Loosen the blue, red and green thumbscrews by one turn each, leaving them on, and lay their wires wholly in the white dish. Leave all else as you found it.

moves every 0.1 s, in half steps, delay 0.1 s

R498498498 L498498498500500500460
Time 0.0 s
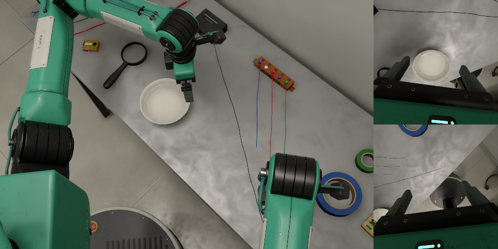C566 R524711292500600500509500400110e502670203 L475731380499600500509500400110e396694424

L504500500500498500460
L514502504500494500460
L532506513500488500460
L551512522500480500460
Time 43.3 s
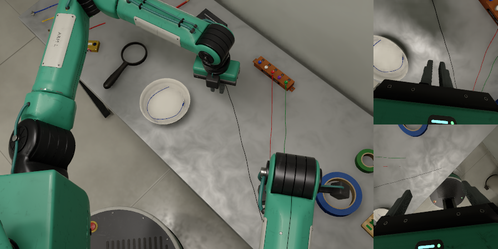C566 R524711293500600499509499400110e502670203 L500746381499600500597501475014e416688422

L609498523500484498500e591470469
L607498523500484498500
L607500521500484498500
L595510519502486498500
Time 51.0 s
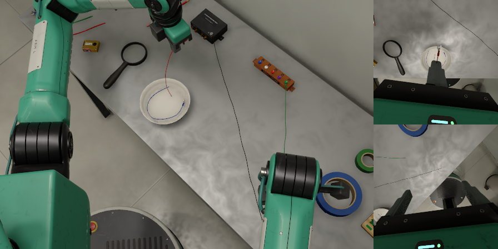C566 R524711293500600499509499400110e502670203 L469715394500600500558500418000e391700424

L478522497e480514499
L478520497e480516499
L472526495502498500500e478524497
L460542491e462542495
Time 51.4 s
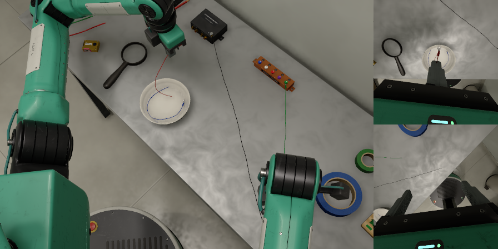C566 R524711292500600499509500400110e502670203 L465720394500600500558500418000e387704424

L453556483500496500500e452544491
L457566471500494500500e448530490
L471568461500490500500e460512493
L485570452500486500500
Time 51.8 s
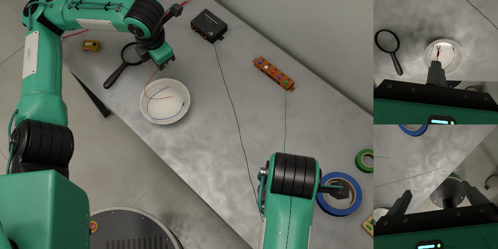C566 R524711293500600499509499400110e502670203 L456732390500600500561500421000e378712422

L498566450498480500500
L509562452498472500500
L517556457498466500500
L521548461500464500500
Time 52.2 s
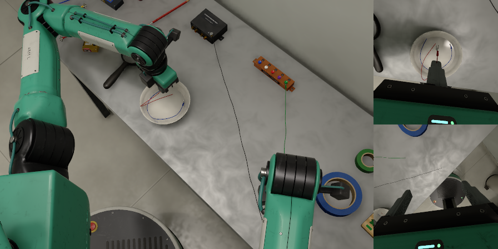C566 R524711293500600499509500400110e502670203 L457747380500600500573500432000e376711422

L523542467500466498500
L521540473500468498500
L515540480498474500500
L508536488498482500500
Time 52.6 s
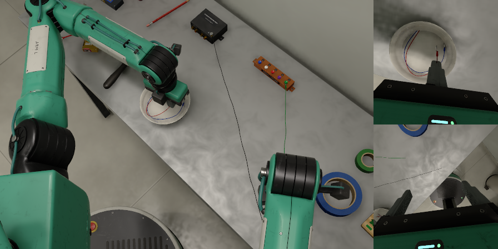C566 R524711293500600499509499400110e502670203 L462756374500600501587501451000e383706424

L504528492500488498500
L500518496500494498500
L498510496
hold
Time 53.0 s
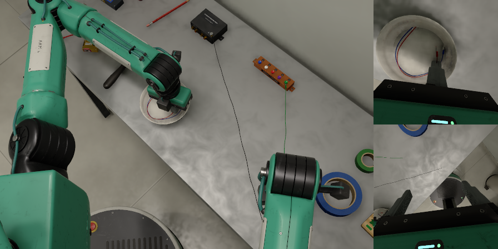C566 R524711293500600499509500400110e502670203 L463762373500600500591500458000e385704424

hold
hold
hold
hold
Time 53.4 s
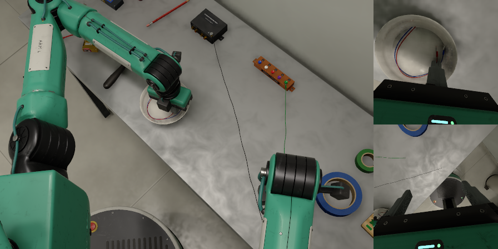C566 R524711293500600499509500400110e502670203 L463763373500600500591500458000e385704424

L498498498500498500514
hold
hold
hold
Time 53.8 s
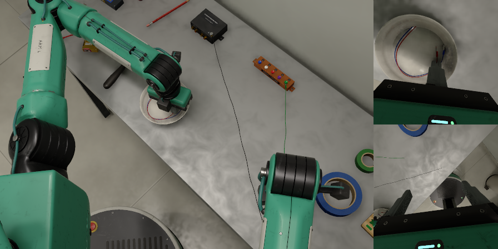C566 R524711293500600499509500400110e502670203 L463763373500600500591500459000e385704424

hold
hold
L498494498
L498482498
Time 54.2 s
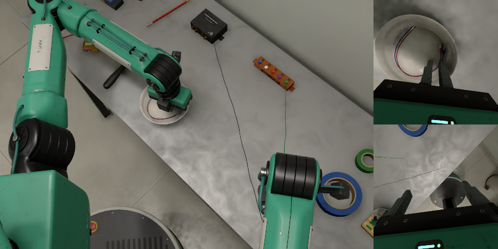C566 R524711293500600499509500400110e502670203 L463763373500600500591500459014e385704424

L500464498
L502442500
L514430500
L544436501500494500500
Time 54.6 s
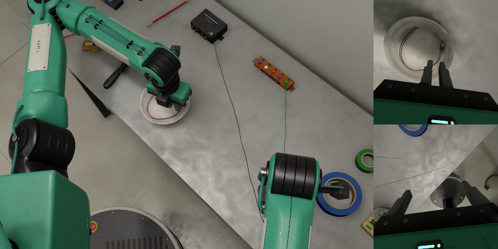C566 R524711293500600499509499400110e502670203 L463754373500600500591500459014e385704424

L574454502502490500500
L596476505502488500500e592442497
L604492507500488500500e594438491
L608496507500486500500
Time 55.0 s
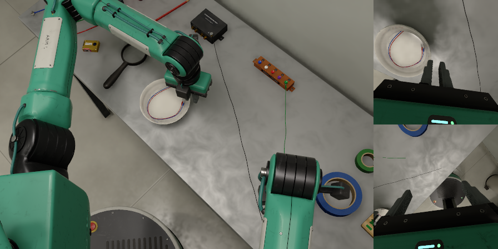C566 R524711293500600499509499400110e502670203 L483746375500600500594500466014e404692424

L606498507500486500500
L608498507500486498500
L608498507500486498500
L608498507500486498500e589466467
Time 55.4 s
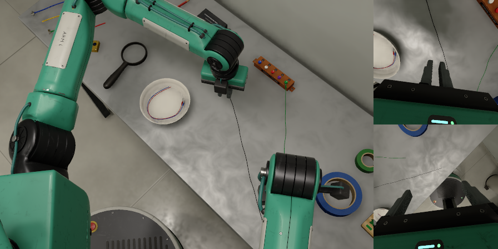C566 R524711293500600499509499400110e502670203 L502746377499600500597501475014e418685421

L608500507500486498500e591470461
L608498507500486498500e591478457
L606500505500486498500e591488453
L602502507500488498500e588496451
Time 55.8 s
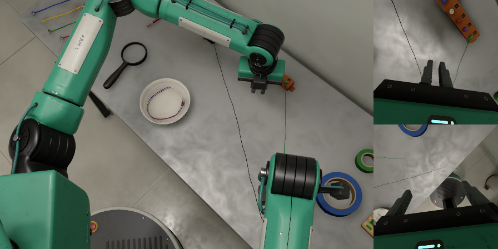C566 R524711293500600499509499400110e502670203 L525746379499600500599501485014e437679413

L588512507500488498500e577506454
L564528506502492498500e559512464
L536538503502496498500
L514534500
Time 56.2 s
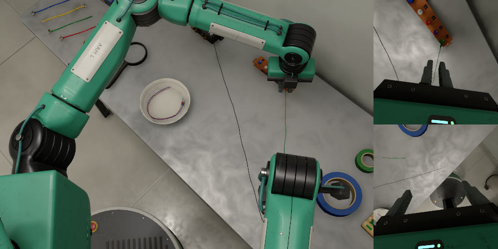C566 R524711293500600499509500400110e502670203 L542750380499600500600501492014e452679405

L502522500500498498500
hold
L496500498
hold
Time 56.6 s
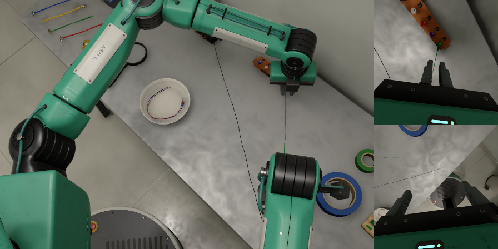C566 R524711293500600499509499400110e502670203 L543754380500600500600500493014e454682404

hold
L498506498
L498514498
L498524498
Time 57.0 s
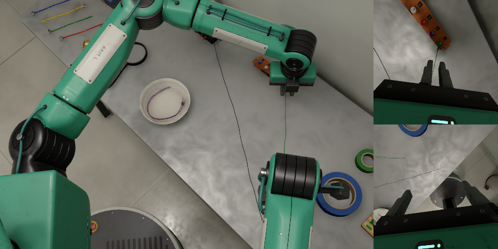C566 R524711293500600499509500400110e502670203 L543756380500600500600500493014e454682404

L498526498
L498526498
L498520500
L498512498
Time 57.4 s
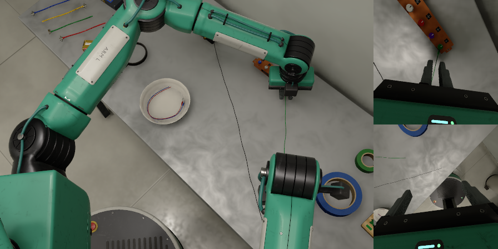C566 R524711293500600499509500400110e502670203 L543761380500600500600500493014e454684404

L498506498
hold
hold
L498498498500500500486
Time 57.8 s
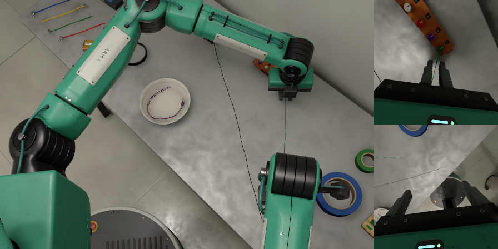C566 R524711293500600499509500400110e502670203 L543763380500600500600500493014e455685404

hold
hold
hold
L498496498
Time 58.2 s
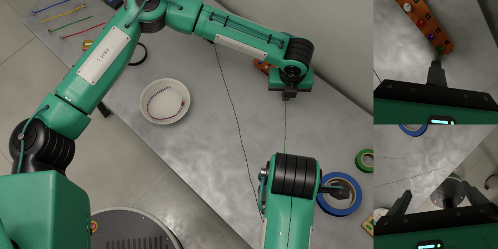C566 R524711293500600499509500400110e502670203 L543763380500600500600500493000e455685404

hold
hold
L496498488
L497496476
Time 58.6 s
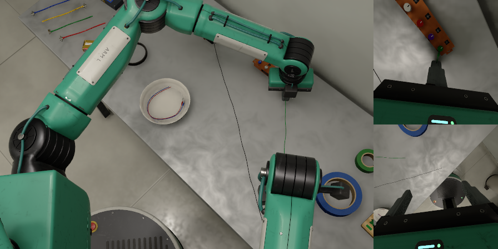C566 R524711293500600499509500400110e502670203 L543763380500600500600500493000e455685404

L495492464500502500500e512490488
L493482456500504500500
L493452454500510500500
L495422456500514500500
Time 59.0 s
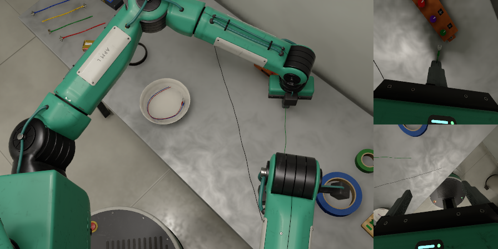C566 R524711293500600499509500400110e502670203 L542761373500600500600500491000e456683403

L495402456500518500500
L493396456500520500500e507456482
L493394456500522500500
L491394458502522500500
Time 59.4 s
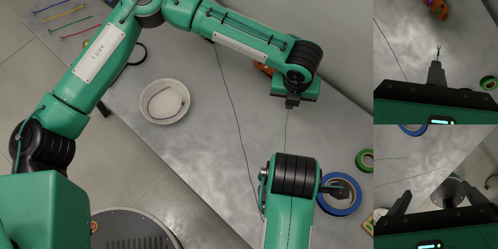C566 R524711293500600499509499400110e502670203 L542741364500600500597500478000e456676401

L485394462500524500500
L475394471500524500500e492460490
L454402487500526500500e476464503
L436410502502528500500e459474519
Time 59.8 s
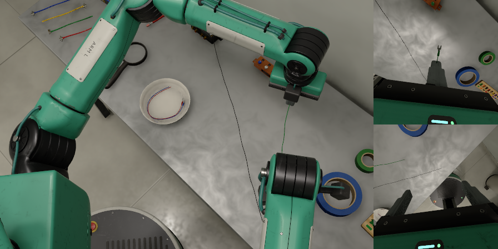C566 R524711293499600499509499400110e502670203 L538719357500600500592500461000e454668399

L417432522500528500500e443490536
L409450537500526502500e431502546
L404472551500522502500e422518552
L404484557500520502500e418528552
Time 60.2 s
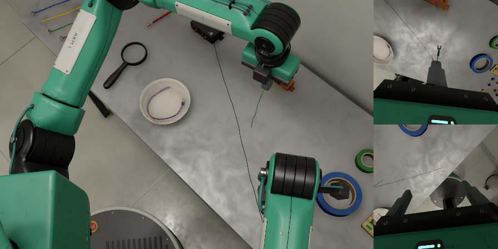C566 R524711293500600499509500400110e502670203 L519706364501600500582499442000e438666408

L402492559500520500500e416536550
L402494557502520500500
L402496559502518502500
L404496559502518502500
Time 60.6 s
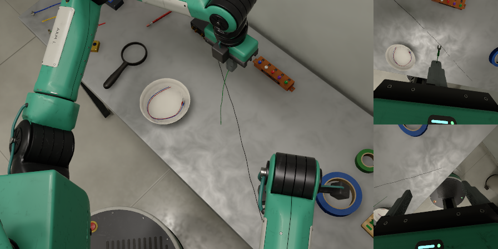C566 R524711293500600499509500400110e502670203 L499705376501600500573499431000e419674418

L406496559500518502500
L410496555500516502500
L420496550500514502500
L433496542502512500500
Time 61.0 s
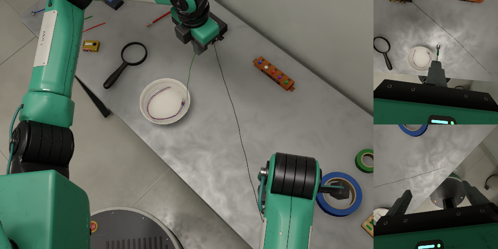C566 R524711293500600499509500400110e502670203 L483704386500600500565499424000e406684423

L451496529502508500500e458524505
L467498517502506502500e474506501
L476496511500504502500e478498499
L480498509500504502500e482498499
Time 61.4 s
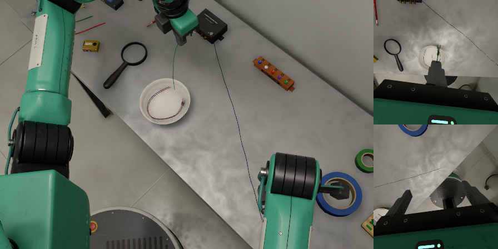C566 R524711293500600500509500400110e502670203 L474704392500600500560500420000e397690424

L484498508e484498500
L488498506500502500500e488496500
hold
L496498498
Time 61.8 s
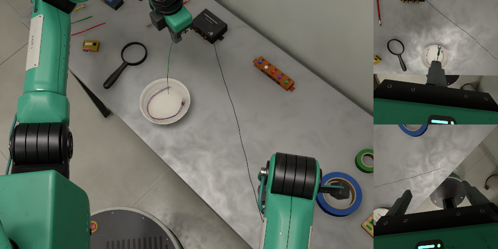C566 R524711293500600499509500400110e502670203 L471704394500600500559500419000e393690424

hold
hold
hold
hold
